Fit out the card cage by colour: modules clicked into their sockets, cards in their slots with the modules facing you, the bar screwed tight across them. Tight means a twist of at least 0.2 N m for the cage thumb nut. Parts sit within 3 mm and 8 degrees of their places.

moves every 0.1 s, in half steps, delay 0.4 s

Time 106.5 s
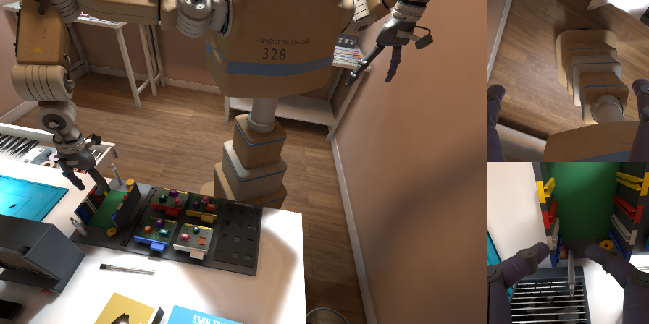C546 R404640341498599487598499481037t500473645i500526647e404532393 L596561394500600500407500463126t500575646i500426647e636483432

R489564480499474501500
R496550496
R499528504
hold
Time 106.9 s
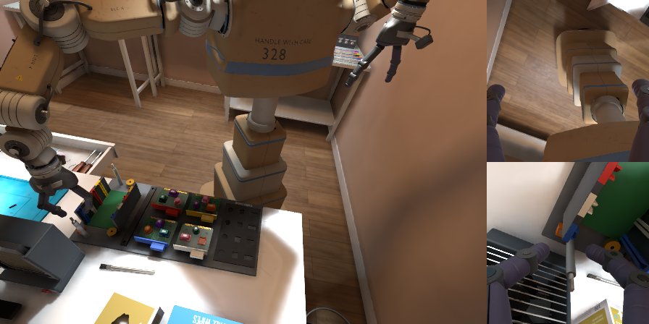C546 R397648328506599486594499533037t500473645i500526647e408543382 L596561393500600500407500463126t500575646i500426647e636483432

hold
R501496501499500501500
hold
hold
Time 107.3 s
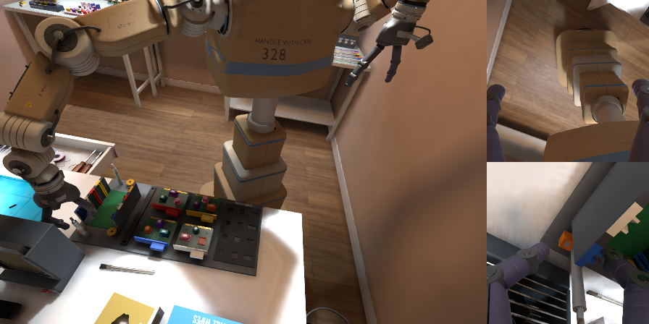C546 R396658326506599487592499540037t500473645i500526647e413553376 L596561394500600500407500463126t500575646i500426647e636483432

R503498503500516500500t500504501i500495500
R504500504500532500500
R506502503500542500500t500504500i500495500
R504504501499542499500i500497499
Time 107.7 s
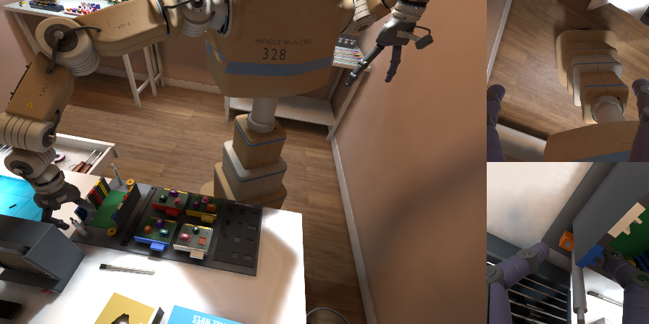C546 R396658326506599486592500540037t500473645i500526647e413553376 L596561393500600500407500463126t500575646i500426647e636483432

R504510501499528499500t500507498i500490497
R503514500t500503499i500496499
R503514500t500508498i500489497
R503514500t500499501i500504502
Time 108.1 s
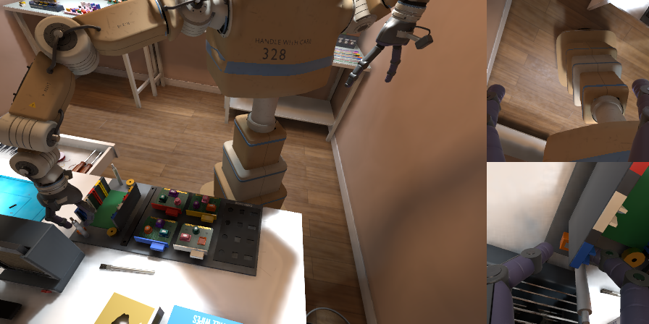C546 R397659326503599485598500518028t500477646i500521647e412553376 L596561394500600500407500463126t500575646i500426647e636483432

R501510501
R501508501
hold
hold
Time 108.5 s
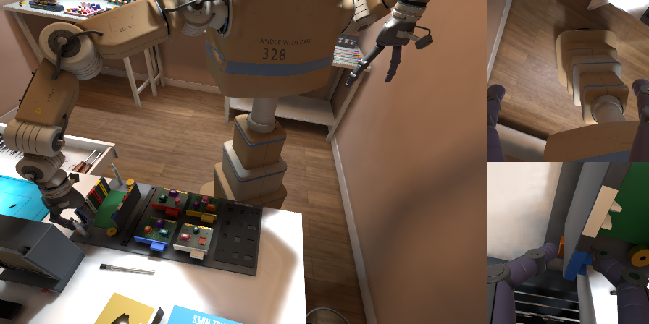C546 R397662325502599485600499510013t500484644i500513644e414556376 L596561393500600500407500463126t500575646i500426647e636483432

hold
Rt500504500i500495500
hold
Rt500505500i500494500
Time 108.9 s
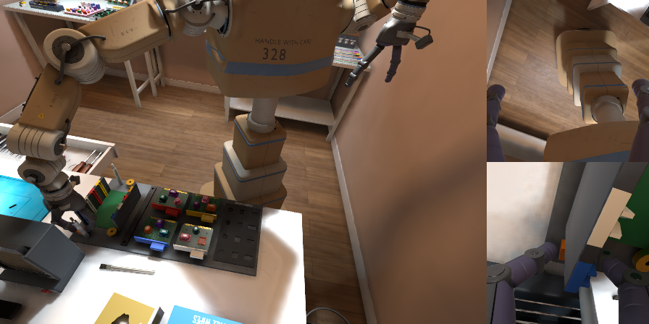C546 R397664325502599485599500510022t500481646i500519647e415558375 L596561394500600500407500463126t500575646i500426647e636483432

Rt500505500i500494500
Rt500501500i500498499
Rt500506497i500489495
Rt500512494i500481490
Rt500516492i500477488
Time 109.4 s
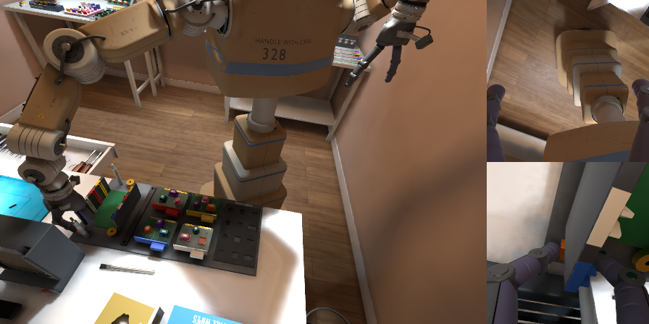C546 R397664325502599485599500510014t500485646i500515647e415558375 L596561394500600500407500463126t500575646i500426647e636483432

R501488504t500515493i500478489
R503470506499502501500i500478490
R501446507
R501424510
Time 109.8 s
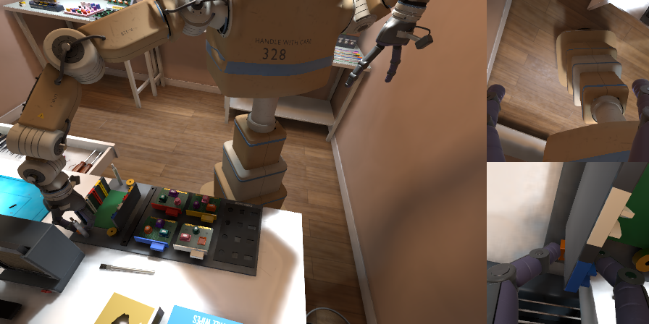C546 R397664325502599485599500510011t500486645i500513646e415558375 L596561393500600500407500463126t500575646i500426647e636483432

R500404508
R501392507
R520406503
R555438499
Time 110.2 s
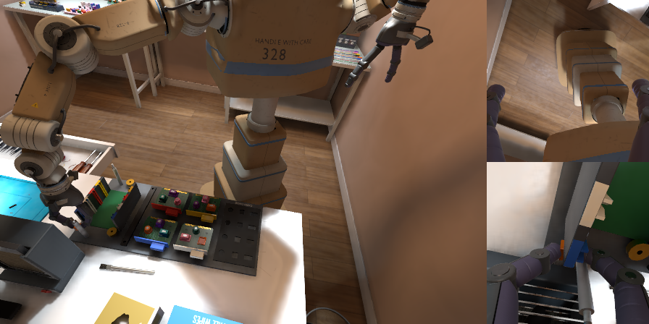C546 R397657326501599484600501509010t500486645i500513646e412553377 L596561393500600500407500463126t500575646i500426647e636483432

R586474497501502499500
R605500495
R609516497501502499500
R613522495500504500500
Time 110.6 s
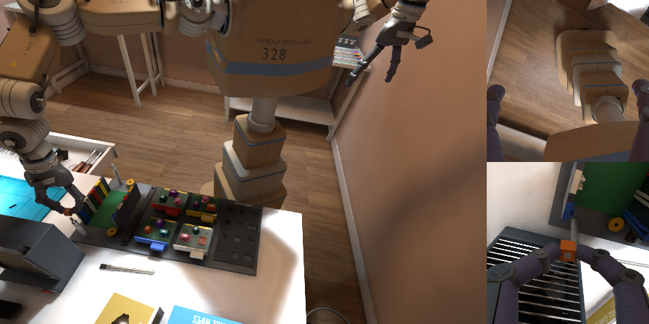C546 R399638326501599484600501509010t500486645i500513646e407540383 L596561394500600500407500463126t500575646i500426647e636483432

R610522495500504500500
R609522497e529538458
R609520497501502499500
R613520495
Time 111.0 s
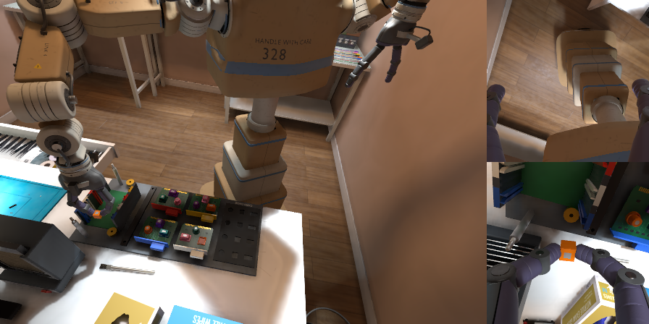C546 R421639325501599485600500507010t500486645i500513646e408541382 L596561393500600500407500463126t500575646i500426647e636483432

R610522498500504500500
R609522497
R608520495
R610520495500502500500
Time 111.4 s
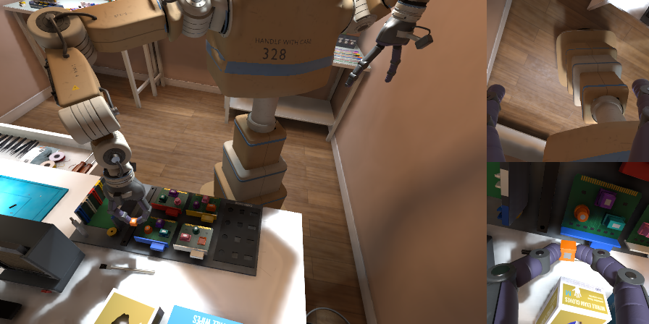C546 R443644323501599485600500505010t500486645i500513646e413549373 L596561394500600500407500463126t500575646i500426647e636483432

R608520495500504500500
R600520497
R582522498
R554526500499502499500
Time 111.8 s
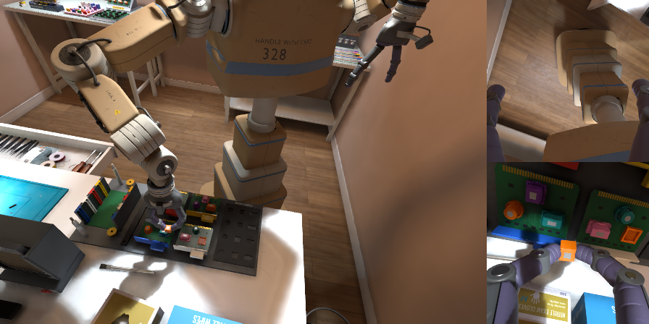C546 R466649322500599485600500504010t500486645i500513646e425558363 L596561393500600500407500463126t500575646i500426647e636483432

R525522503
R510510504
R503500503499500501500
R501496501
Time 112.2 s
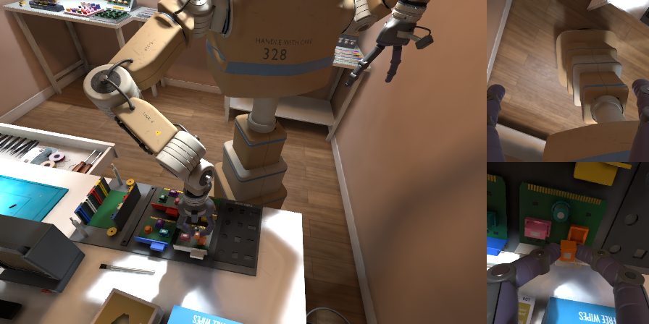C546 R485654320500599485600500502010t500486645i500513646e440566356 L596561393500600500407500463126t500575646i500426647e636482432

hold
R500500503500504500500
R499508501500510500500
R499512501499512499500e506502497
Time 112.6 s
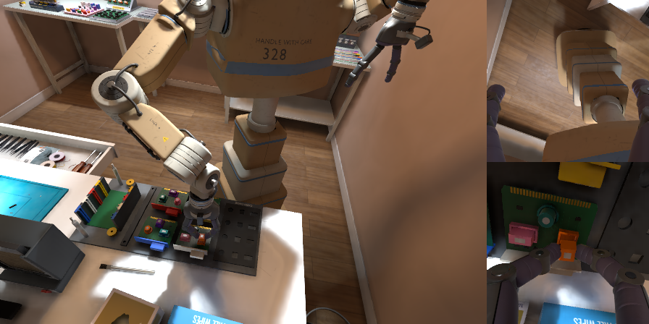C546 R487657320500599485600500501010t500486645i500513646e443569355 L596561394500600500407500463126t500575646i500426647e636482432

R501510501
R501506501
R501504501500500500500
R500502503
